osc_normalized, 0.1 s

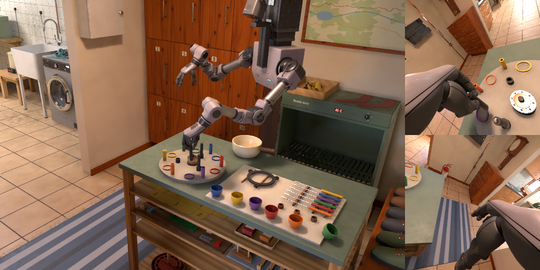R 459 -312 292, 0 0 -100, 100 0 0, 96, tips 15 -12 123, 26 105 124, 5 106 125, -16 106 122, -40 102 103. L 697 319 162, -1 0 -100, -97 25 1, 8, tips 15 -36 124, 21 -59 125, 5 -58 125, -12 -42 56, -28 -40 51. Base. Camera 1317 1761 931, -39 -83 -41, -91 41 3

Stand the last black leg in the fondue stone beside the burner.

[0.000, 0.000, 0.000, 0.000, 0.000, 0.000, -1.00, 0.000, 0.000, 0.000, 0.000, 0.000, 0.000, 0.000, 0.000, 0.000, 0.000, 0.000, 0.000, 0.000, 0.000, 0.000, 0.031, -0.162, -0.030, 0.000, 0.000, 0.000, 1.00, 0.000, 0.000, 0.000, 0.000, 0.000, 0.000, 0.000, 0.000, 0.000, 0.000, 0.000, 0.000, 0.000, 0.000, 0.000, 0.000, 0.000, 0.000]
